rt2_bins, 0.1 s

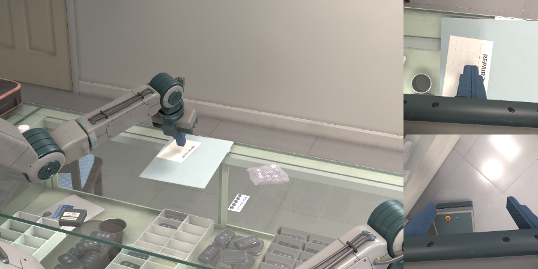R 724 -239 1031, 0 0 -100, 0 -100 0, 110. L 716 621 979, 32 32 -89, 71 -71 0, 0. Camera 120 -890 1814, 36 82 -45, 92 -39 1

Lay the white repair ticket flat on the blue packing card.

0 128 128 128 128 128 128 0 128 128 125 128 128 128 255
